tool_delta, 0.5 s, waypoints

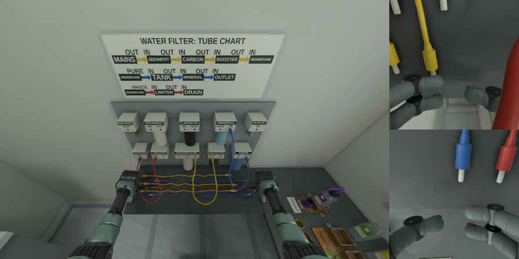R 393 830 341, 21 98 6, -11 -4 99, 22, tips 0 -20 130, 12 19 130, -12 19 131. L -367 832 341, -20 98 6, -12 4 -99, 22, tips 0 20 129, 12 -19 131, -12 -19 130. Base. Head 0 41. Camera 861, 0 66 75, 100 0 0

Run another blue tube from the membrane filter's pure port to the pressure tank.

R543510495499500500499t500500500i500500501m500501500 L585482486500500500500t500501499i500499499m500500500 B500500500 E500501
